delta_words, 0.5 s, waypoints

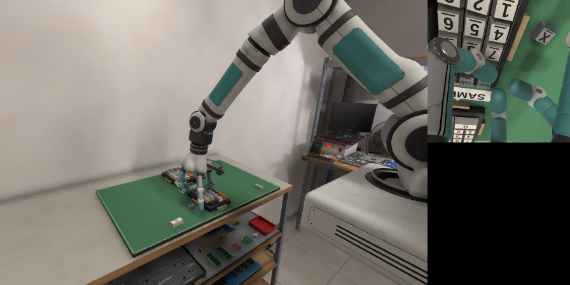R -59 379 690, -12 99 0, -99 -12 -1, 21, tips 0 -16 129, 108 -35 134, 11 16 133, -12 16 133, -110 -35 132. Base. Camera 415, 1 27 96, 100 -4 0

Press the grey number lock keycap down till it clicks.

R up 5 tipaway 0 open 2t500494507i504499496m500500500r500500500l497499497 B500500500
